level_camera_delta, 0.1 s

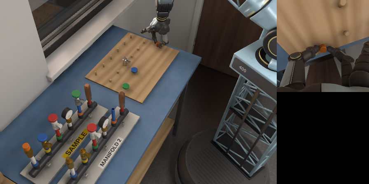R 148 1119 1374, -2 100 4, -59 -5 81, 23, tips 0 -24 176, 30 125 157, 0 23 178, -30 125 157. Base. Camera 1154, 2 75 66, 100 -2 0

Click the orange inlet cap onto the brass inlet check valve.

R500500500500500500482t500505500i500501500m500496500r500499500 B500500500
